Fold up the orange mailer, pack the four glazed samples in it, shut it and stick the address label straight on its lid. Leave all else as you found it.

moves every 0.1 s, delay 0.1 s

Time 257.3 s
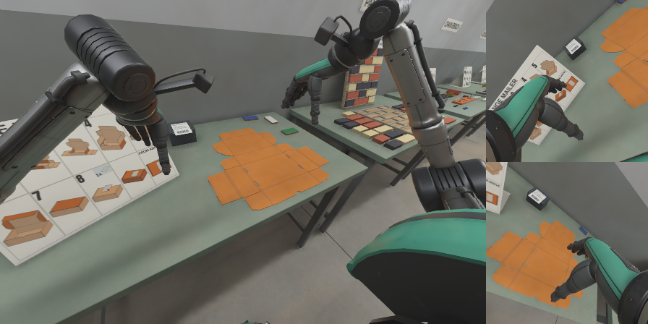C539 R542541357501600500455501589096t515488623i521606624m504606625r487607622l472604602e601551299 L458558324501600500545500411096t515512623i521394624m504394625r487393622l472396602e413556257 E473531

hold
E510506
E535521
E566540
E589555
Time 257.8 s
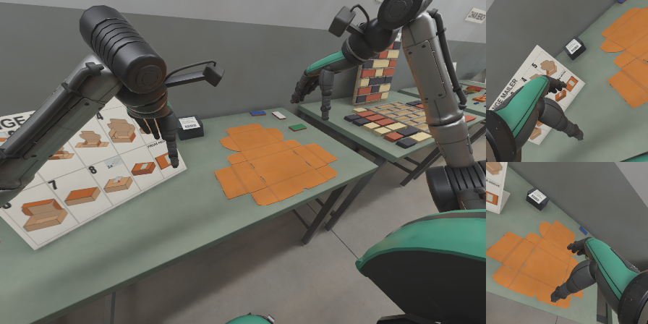C542 R552540354501600500461500592096t515488623i521606624m504606625r487607622l472604602e606550292 L466557327501600500538500408096t515512623i521394624m504394625r487393622l472396602e415555264 E477534

E593557
E574545
hold
hold
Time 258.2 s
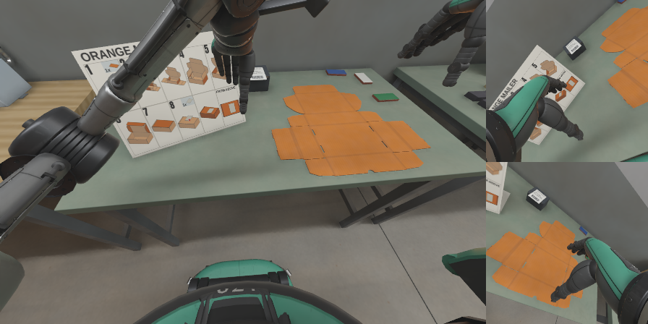C555 R593535330501600500496500600096t515488623i521606624m504606625r487607622l472604602e623545253 L504552335501600500503500400096t515512623i521394624m504394625r487393622l472396602e434550294 E498547

hold
hold
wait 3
R500497499 L500497499
R500490499e500490498 L500490499e501491498
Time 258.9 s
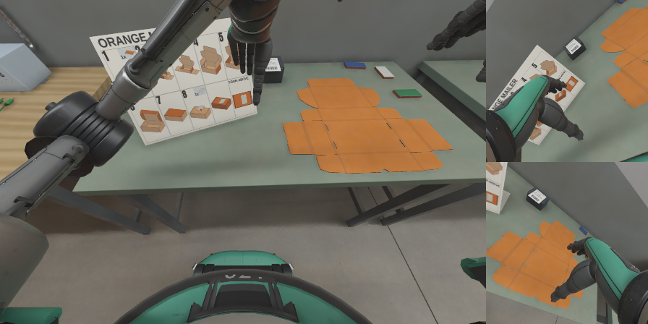C556 R597535327501600500500500600096t515488623i521606624m504606625r487607622l472604602e624544248 L508551335501600500499500400096t515512623i521394624m504394625r487393622l472396602e437549297 E500548

R500481498501500500500e500481496 L500481499501500500500e502484494
R500473498e499475497 L500474498e505481492
R499474498e498476501 L500474498e507483492
R499477500e497478501 L499477500e507484493
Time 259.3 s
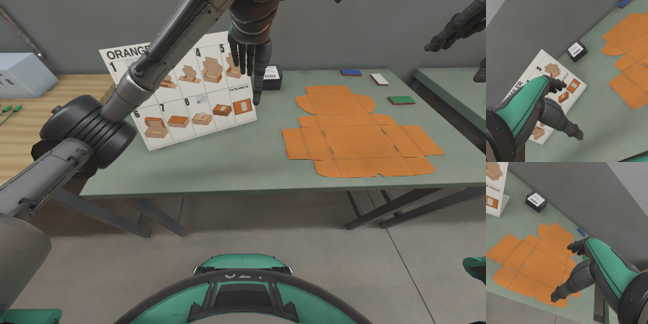C555 R598534329501600500500500600096t515488623i521606624m504606625r487607622l472604602e623544250 L508550337501600501499501400096t515512623i521394624m504394625r487393622l472396602e438550298 E500548

R500482502e498480499 L500482502e506486492
R500488503499500500500e499482495 L500489502499500500500e503488491
R500496502 L500496501e501495494
hold
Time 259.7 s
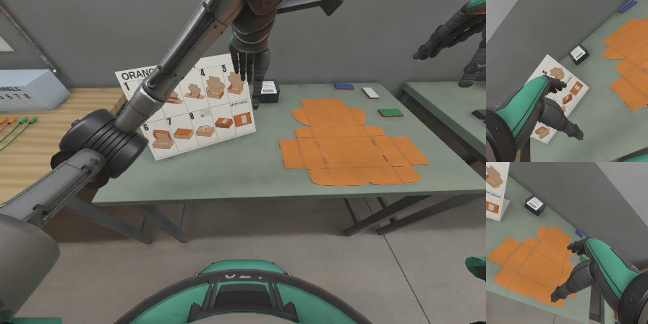C553 R598536333501600500500500600096t515488623i521606624m504606625r487607622l472604602e622546253 L508552341501600500499500400096t515512623i521394624m504394625r487393622l472396602e441554298 E500548

hold
hold
L500499500
hold
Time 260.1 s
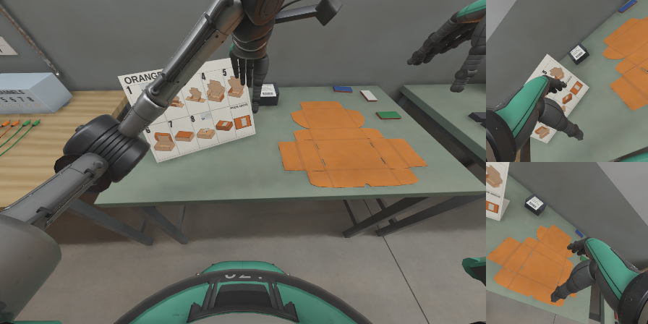C553 R598537334501600499500501600096t515488623i521606624m504606625r487607622l472604602e623546253 L508554342501600500499500400096t515512623i521394624m504394625r487393622l472396602e441555298 E500548

B500496500
B500491500
B500484500
B500478500
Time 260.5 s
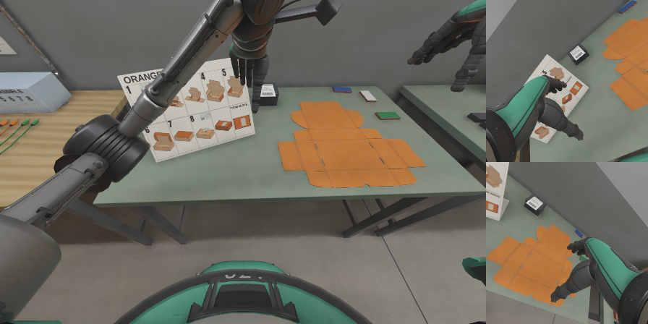C553 R598537334501600500500500600096t515488623i521606624m504606625r487607622l472604602e624546254 L508554342501600500499500400096t515512623i521394624m504394625r487393622l472396602e442555298 E500548

B500472501
B500467501
B499462501
B499457500
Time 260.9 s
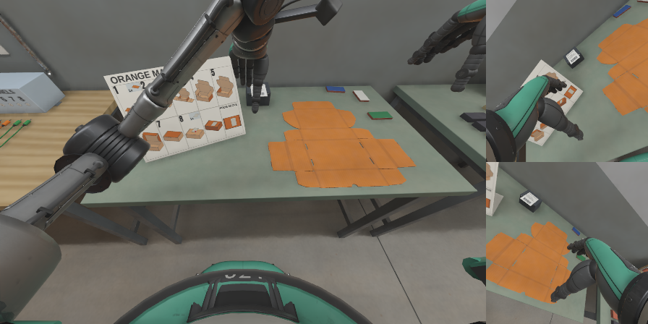C553 R598537333501600499500501600096t515488623i521606624m504606625r487607622l472604602e623546253 L508554342501600500499500400096t515512623i521394624m504394625r487393622l472396602e441555298 E500548

B500453500
B500450501
B500447501
B500445501
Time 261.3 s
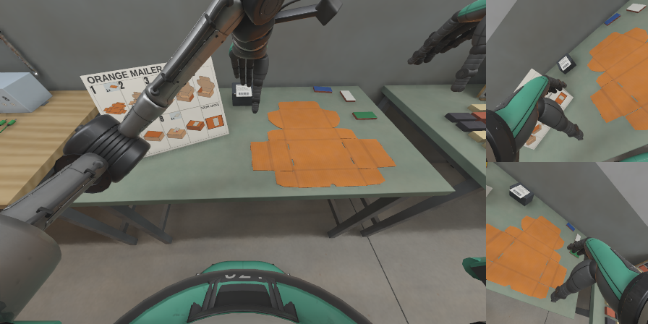C553 R598537333501600500500500600096t515488623i521606624m504606625r487607622l472604602e623546254 L508554342501600500499500400096t515512623i521394624m504394625r487393622l472396602e441555298 E500548

B500444501
B499443501
B499443500
B500445500
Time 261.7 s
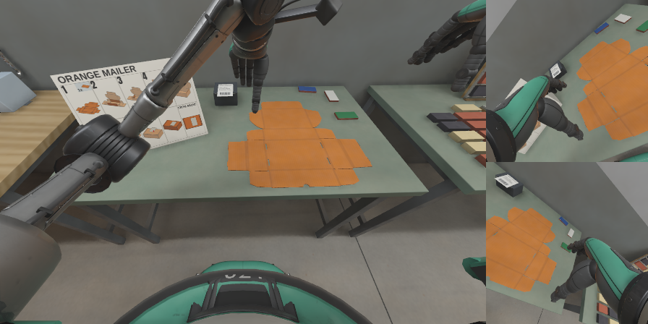C553 R598537333501600499500501600096t515488623i521606624m504606625r487607622l472604602e623546253 L508554342501600500499500400096t515512623i521394624m504394625r487393622l472396602e441555298 E500548

B500447501
B500449501
B500452501
B500456501
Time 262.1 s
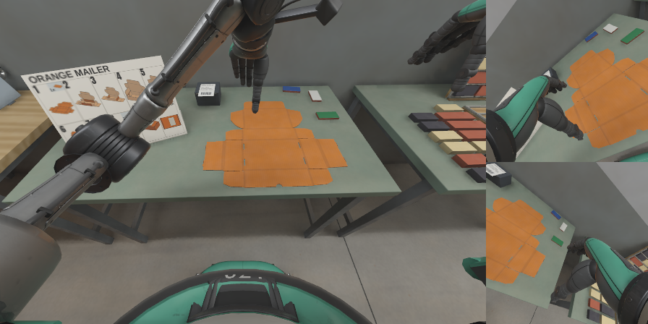C553 R598537333501600499500501600096t515488623i521606624m504606625r487607622l472604602e622546253 L508554342501600500499500400096t515512623i521394624m504394625r487393622l472396602e441555298 E500548

B499460500
B500465500
B500470501
B500476501
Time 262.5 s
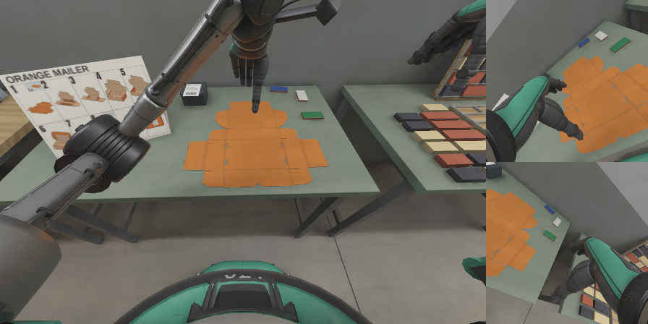C553 R597537333501600500500500600096t515488623i521606624m504606625r487607622l472604602e622546254 L508554342500600500499500400096t515512623i521394624m504394625r487393622l472396602e440555298 E500548

B500483500
B500489500
hold
hold
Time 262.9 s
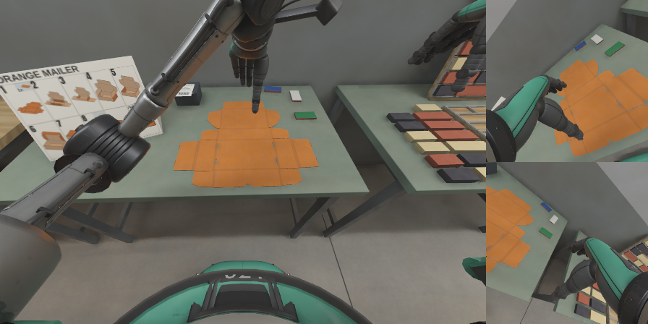C553 R597537333501600499500501600096t515488623i521606624m504606625r487607622l472604602e622546253 L508554342500600500499500400096t515512623i521394624m504394625r487393622l472396602e440555298 E500548

hold
hold
hold
hold
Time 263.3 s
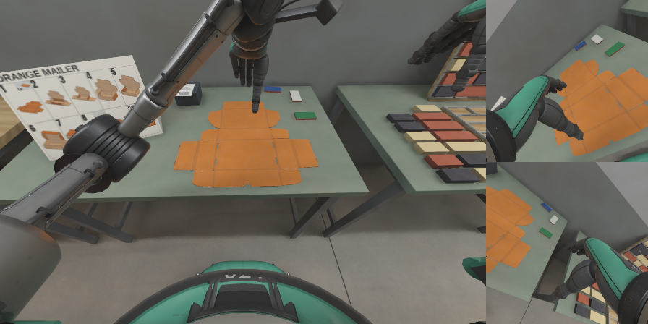C553 R598537333501600499500501600096t515488623i521606624m504606625r487607622l472604602e623546253 L508554342501600500499500400096t515512623i521394624m504394625r487393622l472396602e441555298 E500548

R487520511500499500500 L480514506500501500500e470498497
R473540522499497500500 L458530513499502500500e445501491
R466549527498496500500 L447537517497503500500e443510483
R468549527498496500500 L448538517497504500500e453516479
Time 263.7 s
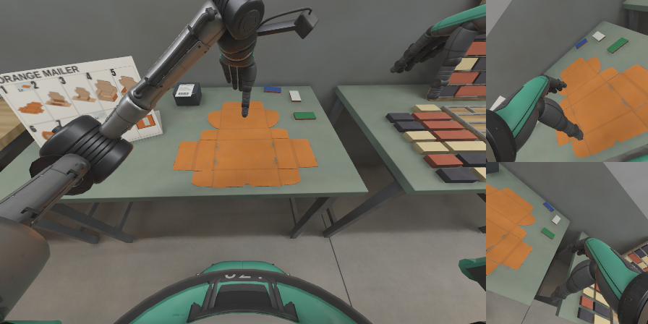C552 R592546338501600499498501600096t515488623i521606624m504606625r487607622l472604602e620550256 L499560345500600500498500400096t515512623i521394624m504394625r487393622l472396602e429555297 E500548

R471550525498495500500 L452537516498504500500e459516476
R472551524499495500500 L454537515498504500500
R471550524499495501500 L453536515498504500500
R470550524498495500500 L451537515498503501500e473512475
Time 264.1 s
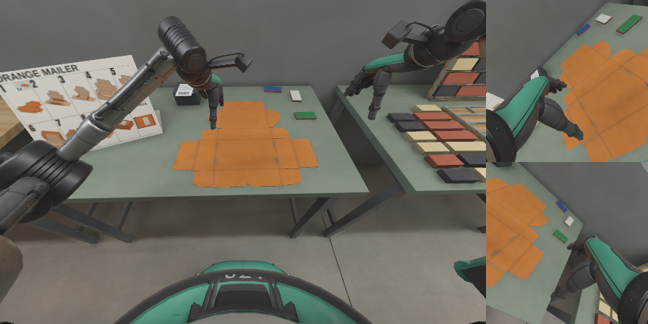C553 R580567349501600495491505600096t515488623i521606624m504606625r487607622l472604602e615559261 L479576352500600496492496400096t515512623i521394624m504394625r487393622l472396602e411562286 E500548

R468549525498495500500 L450535516498503501500e477509477
R467548525499495500500 L450535516498504500500
R470550522499496500500 L454538514498503500500
R476549518500497500500 L462539512499502501500
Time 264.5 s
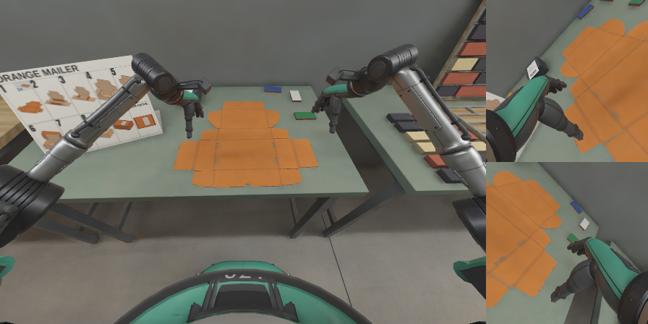C553 R566589359501600492484508598096t515488623i521606624m504606625r487607622l472604602e605567268 L458592358499600492486492401096t515512623i521394624m504394625r487393622l472396602e401565276 E500548

R486532510 L478526507
R496512503
L500500499
hold
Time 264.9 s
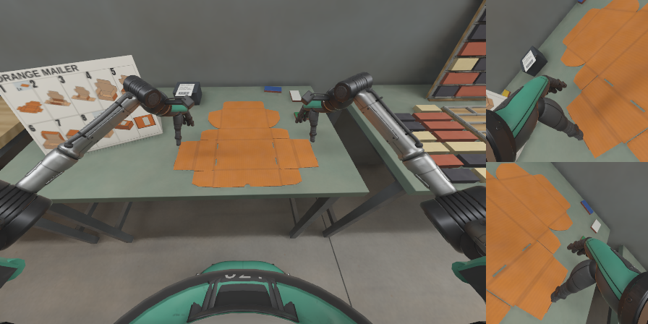C553 R560603364502600491481509598096t515488623i521606624m504606625r487607622l472604602e600572270 L447603362498600491484491402096t515512623i521394624m504394625r487393622l472396602e398567272 E500548

hold
hold
R501517499 L501517498
R502532498 L502532496
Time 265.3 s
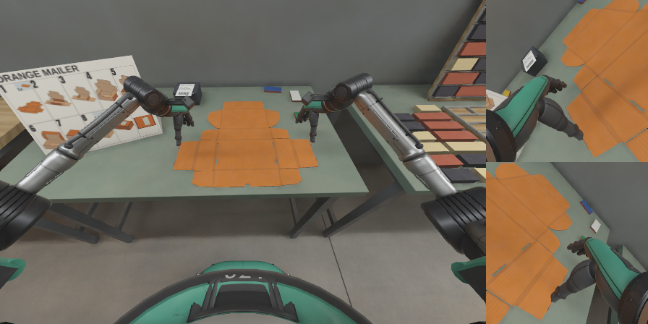C553 R560603364501600492481508598096t515488623i521606624m504606625r487607622l472604602e600572270 L447603362498600491484491402096t515512623i521394624m504394625r487393622l472396602e397567272 E500548

R502531499500499500500 L502531495500499500500
R501520500500499500500 L501519497
R500515499 L500515499
R500515499 L500514500
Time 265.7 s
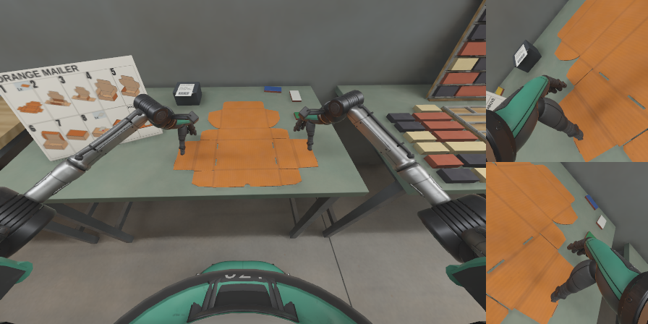C553 R560614363502600492480509598096t515488623i521606624m504606625r487607622l472604602e599575268 L448614360498600491485491401096t515512623i521394624m504394625r487393622l472396602e398571270 E500548

R500514500 L500515499
R500513500 L501513499
R500508500 L501508500
L500503500
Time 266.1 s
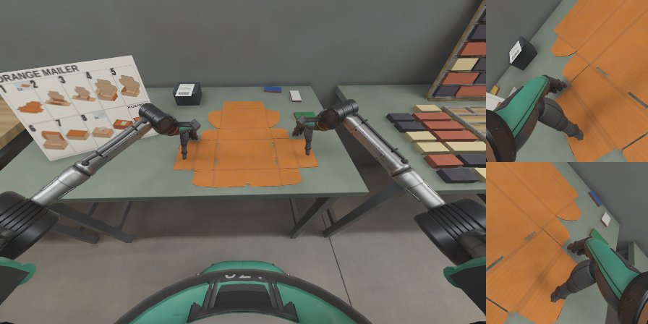C553 R561620363502600491480509598096t515488623i521606624m504606625r487607622l472604602e598577267 L448620360498600491485491401096t515512623i521394624m504394625r487393622l472396602e399573269 E500548

R500500500
hold
Lm500499500
R499500500
R500501500
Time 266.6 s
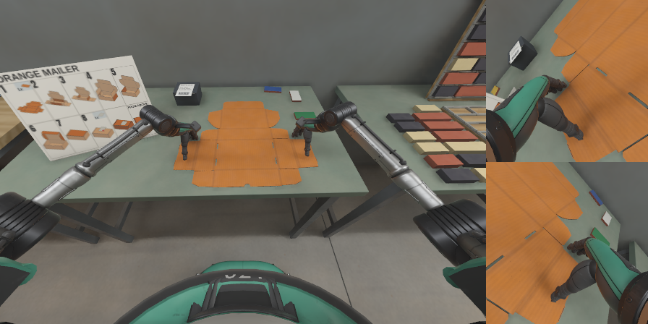C553 R560621363502600492480509598096t515488623i521606624m504606625r487607622l472604602e598577267 L448621361498600492485492401096t515512623i521394624m504394625r487393622l472396602e399573269 E500548

R500502500
R500502500 L500503499m500498500
R497503497 L502503497
R495504495 L505504494
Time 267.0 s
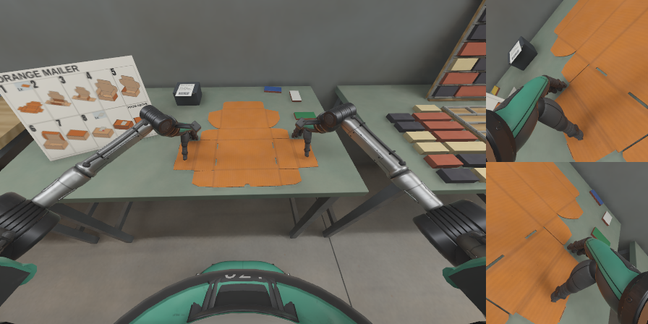C553 R560622363502600492480509598096t515488623i521606624m504606625r487607622l472604602e598578267 L448621361498600492486492401096t515512623i521394624m504394625r487393622l472396602e399573269 E500548

R495504493 L506503492m501499501
R496503491 L506503491
R497503489 L504502490m502503501
R499502487m501497501 L503502488m502505501
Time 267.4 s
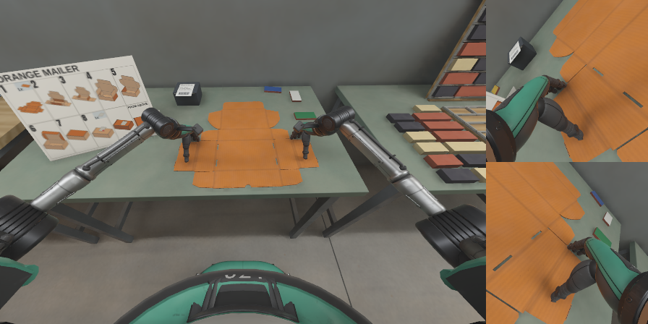C553 R558622360501600493480507598096t515488623i521607624m503609625r487607622l472604602e599578265 L450621358498600493486493401096t515512623i521393624m503389625r487393622l472396602e398574267 E500548

R500502480498501500500m501496501 L502502483498501500500m501505501
R501502473498502500500 L501502477498502500500m501505502
R501502466m501495501 L501502472498502500500i500502501m500506502
R501502462499502500500i500499500 L501501469498502500500m500506501
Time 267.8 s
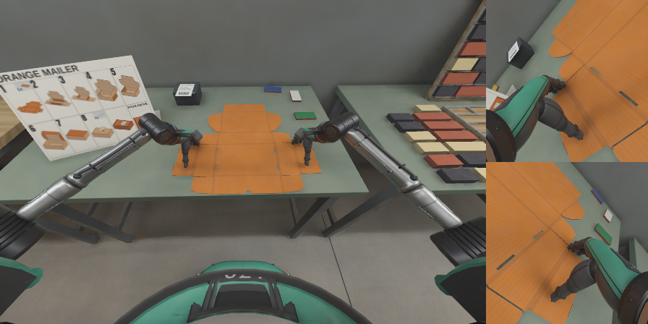C553 R558622351501600493482507598096t515488623i521606624m504608625r487607622l472604602e603579259 L451621350498600493484493402096t515512623i521393624m505391625r487393622l472396602e395573263 E500548

R502501460m500495501 L501501468498502500500m500506501
R502501461498502500500 L501501468498502500500i501501500
R502501464 L501501469498502500500i501500500m500504500
R501500467498501500500 L501500472498502500500
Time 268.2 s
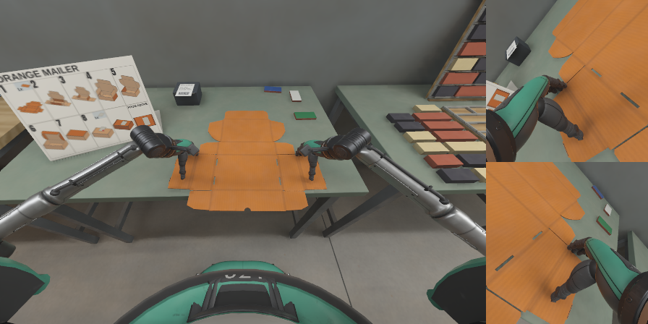C553 R559622335501600493485507599096t515488623i521605624m504605625r487607622l472604602e611576247 L451620337498600493481493402096t515512623i521396625m504395626r487393622l472396602e389571256 E500548

R501501473498501500500m500498501 L501500477i500499500
R501501478 L501501481
R501501482 L500501483m500501500
R501501485 L500501484m500500501
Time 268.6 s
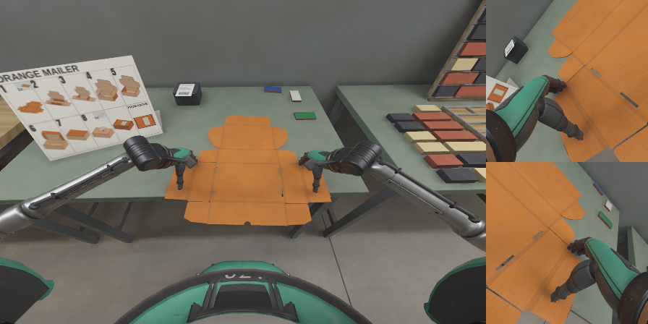C553 R559622324501600492486508599096t515488623i521605624m504606626r487607622l472604602e616571239 L452620328498600492480492402096t515512623i522394624m504395625r487393622l472396602e385568250 E500548

R500501490m500499500 L500501490
hold
hold
L500502500
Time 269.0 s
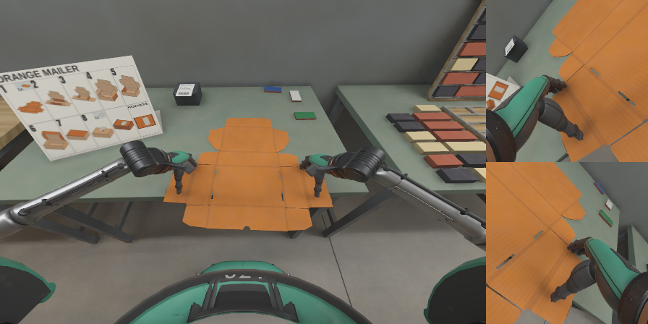C553 R559622321501600492486508599096t515488623i521605624m504606625r487607622l472604602e618569237 L452620325498600492480492402096t515512623i522394624m504393625r487393622l472396602e383567248 E500548

R500499500500501500500 L500500500499501500500
R500489501503504500500 L503490501499504500500
R499479501508507500500 L507480502499508499500
R496480499515512502500m500501500 L514481502500513499500m500500499
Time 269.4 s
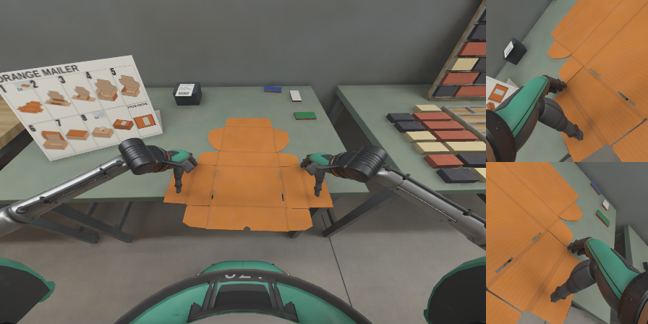C553 R559618322500600495490505599096t515488623i521605624m504605626r487607622l472604602e618569236 L453617325498600492476492403096t515512623i522395624m504395626r487393622l472396602e383566248 E500548

R494488497522517504500 L519489500500517499500m500499499
R492493495526519504500 L523493499501520499500m500498499
R490494492527518504500 L523494499501521498500
R488495487528514504500 L523496499501521498500m500499500
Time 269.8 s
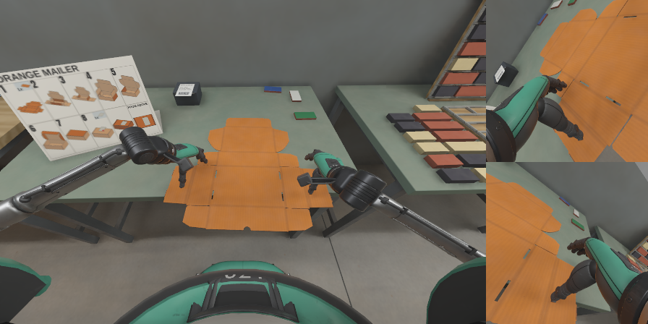C553 R556613321498596528514473595096t515488623i521605624m504606626r487607622l472604602e617572227 L461613325497600493451493413096t515512623i521394624m504394625r487393622l472396602e384566252 E500548

R486496482528510503500e476521457 L523497499501520498500
R484497475528505501500e481510461 L524498499501520499500
R482498470529501499500e492500474 L523499499501520499500
R479499465529497500500e500494486 L524500498501521498500
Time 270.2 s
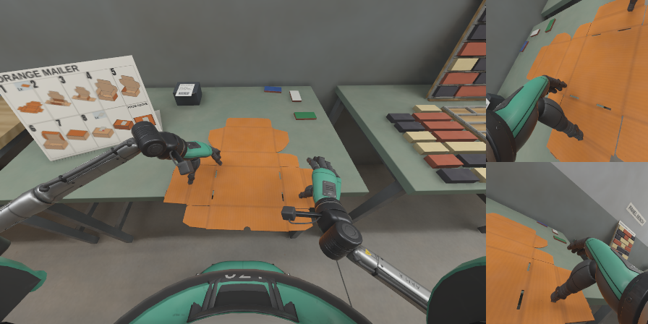C553 R550611314501577564525438574096t515488623i521605624m504606626r487607622l472604602e608580211 L471612325497600496427495432096t515512623i521394624m504393625r487393622l472396602e388569257 E500548

R476500461530492501500e502494491 L526501498501522498500
R475500458528485503500e506492496 L527503498501523498500
R475500456522478505500e514486506 L525504498501522499500
R477500459516474505500e518483515 L522505498501520499500
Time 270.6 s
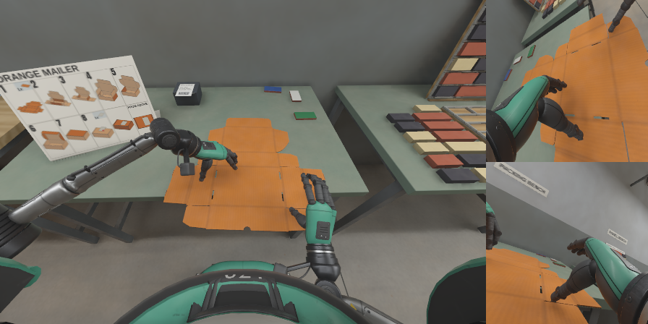C553 R539608298487545588518413547096t515488623i521605624m504606626r487607622l472604602e609577206 L482612324499600498409498459096t515512623i521394624m504393625r487393622l472396602e394572264 E500548

R480501464512474505500e516485516 L520505499501518498500
R484503470509477504500 L516506498500514499500
R486504477507481504500 L512506498500511499500
R487508484505486503500 L508507499501508499500
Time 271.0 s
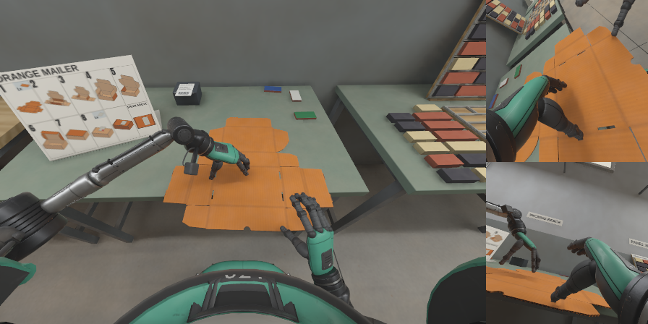C553 R530608283454528584510408537096t515488623i521605624m504606626r487607622l472604602e615571211 L490615323499600499402499483096t515512623i521394624m504393625r487393622l472396602e401574269 E500548

R488513491503490501500 L505510499501505499500
R490517497502494501500 L503512499500503500500
R491520502 L502513500
R493516504 L500510500
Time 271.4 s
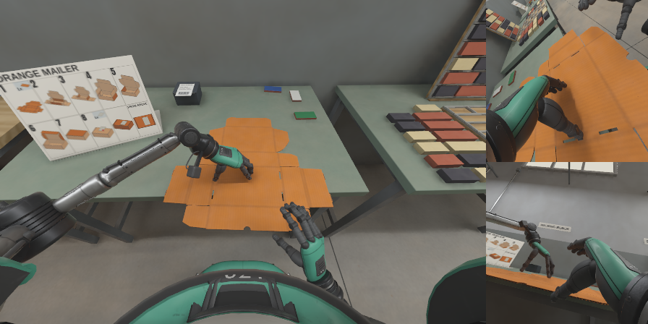C553 R525614280443523579508406534096t515488623i521605624m504606626r487607622l472604602e613575213 L492619323500600499400500490096t515512623i521394624m504393625r487393622l472396602e403576270 E500548

L499505500
hold
hold
L500502500
L500503500
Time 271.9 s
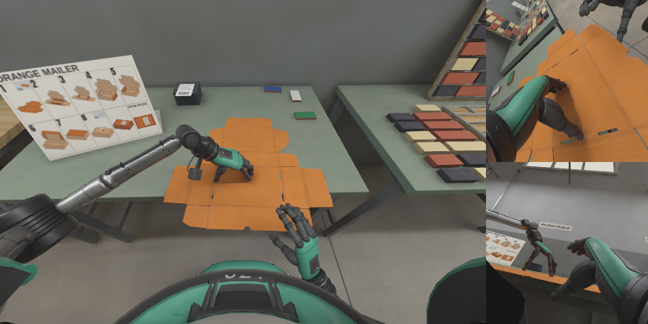C553 R523617280443523579508406534096t515488623i521605624m504606626r487607622l472604602e610578213 L492621323501600500400501490096t515512623i521395624m504393625r487393622l472396602e404577270 E500548

R500500500 L499505500
L499506499m499501501
L499507499
L499507500
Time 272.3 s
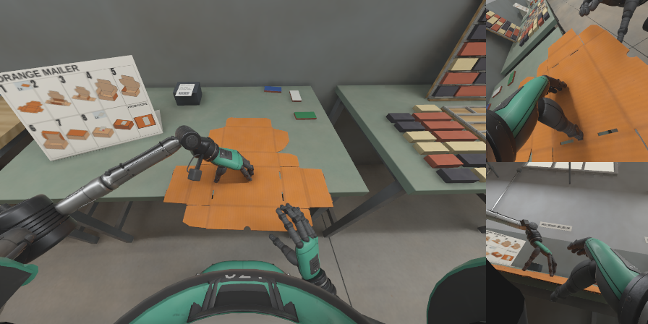C553 R524617280443523579508406534096t515488623i521605624m504606626r487607622l472604602e611578213 L493621323502600500401502490096t515512623i521395624m504394625r487393622l472396602e404577270 E500548

L499507500
L499508500
Lm499500502
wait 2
R501498511
R501494521499500500500
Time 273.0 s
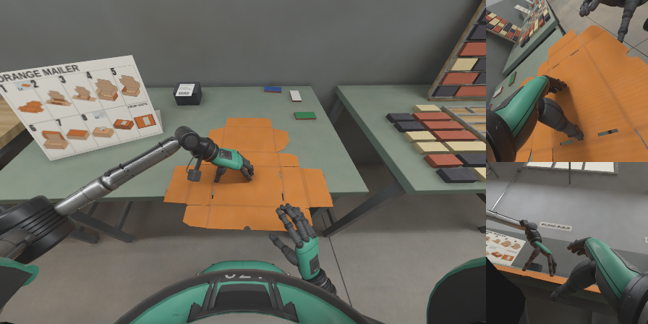C553 R524617281443523579508406534096t515488623i521605624m504606626r487607622l472604602e611578213 L493621323503600501401503490096t515513623i521395624m504394625r487393622l472396602e403577269 E500548

R502489521496500501500 Lt500499500
R502485517492500502500
R503481515487500503500
R502479516484500504500t500505502
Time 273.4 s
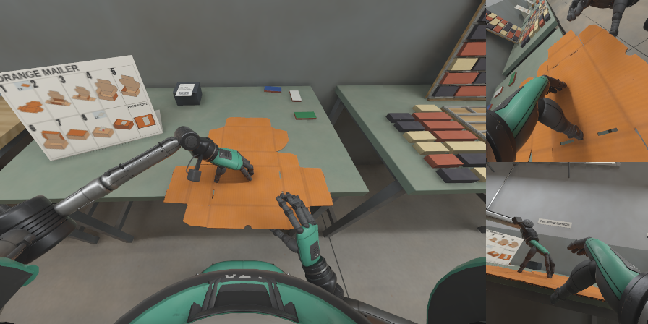C553 R524613288443528577509409540096t515484622i521605624m504606626r487607622l472604602e613576216 L493621323503600501401503490096t515512623i521395624m503392625r487393622l472396602e403577269 E500548

R502480519482501505500
R502482522482501505500t501509503 Lm502503502
R502485525482500505500t501511504
R502488528482500505500t501512504 Lm502504502
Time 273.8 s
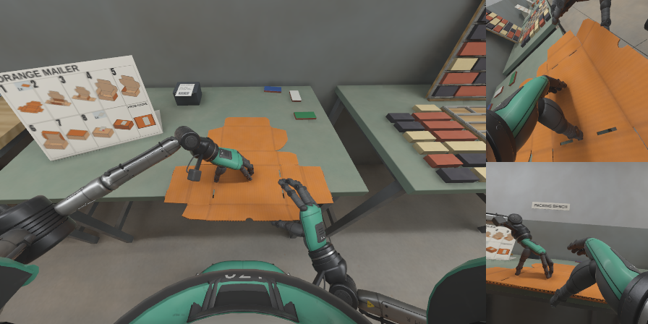C553 R525606294441543568515423562096t514481620i521605624m504606626r487607622l472604602e619568218 L493621323503600501401503490096t515512623i521394624m502391625r487393622l472396602e403577269 E500548

R503492530481501505500t501512504 Lm502505501
R503496531481501504500t501510503 Lm503505501
R502500530482500504500 L499509498m503506501
R502503529483500504500t500509503 Lt501499500
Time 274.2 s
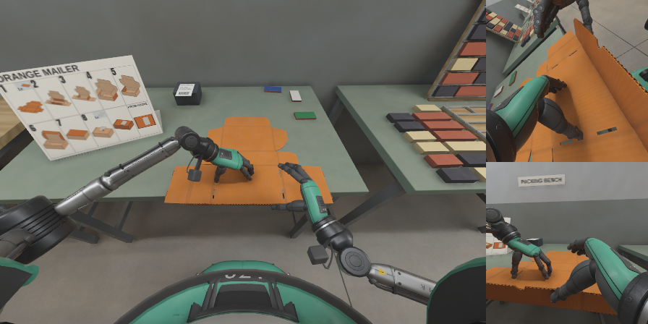C553 R526604305437556554520444581096t515487623i521605624m504606626r487607622l472604602e622563223 L493621323503600501401503489096t515512623i521395624m503391625r487393622l472396602e403577269 E500548

R502506528485501504500 Lt501498500m503507502
R502508527487501503500t500509503
R502510524492501502500 Lt501497501
R502511522496500501500 Lt500496501m503508503
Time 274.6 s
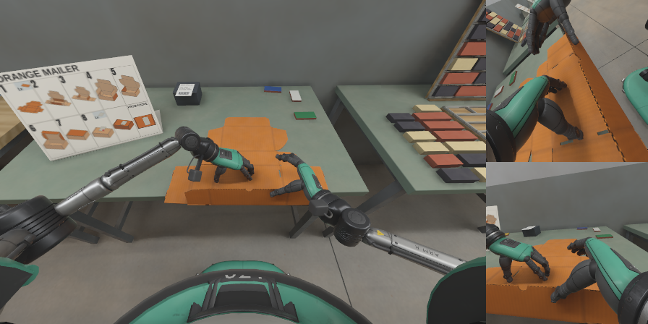C553 R527606316434563540522466591096t515487623i521605624m504606626r487607622l472604602e621564229 L493621323503600501401503489096t515512622i521394624m503391624r487393622l472396602e403577269 E500548

R502513518
R501513515 Lm504509503
R501509510500501499500
Lm504510502
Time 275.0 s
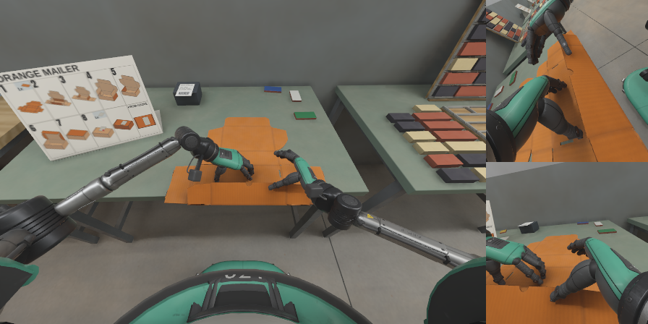C553 R527610323432563537522470593096t517487623i521605624m504606626r487607622l472604602e619569232 L493621323503600501401503489096t515510623i521394624m503391625r487393622l472396602e403577269 E500548

Rt497511503 L498509498
Rt496511503 Lm504510502
Rt495512503
Rt494512503 Lm504511502
Rt494513503
Rt493513503
Lm504511502
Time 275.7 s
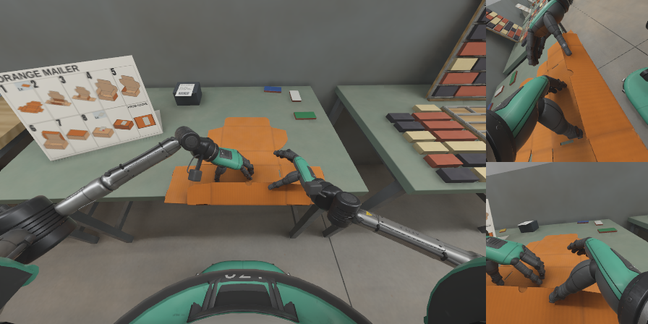C552 R527611324432564536522471593096t518486623i521605624m504606626r487607622l472604602e619568233 L493621324503600501401503489096t515510623i521395624m504392625r487393622l472396602e403577270 E500548

Rt493514503 Lm504512502
R501505504t492514503
hold
Rt492514503 L498510498
Rt491514503
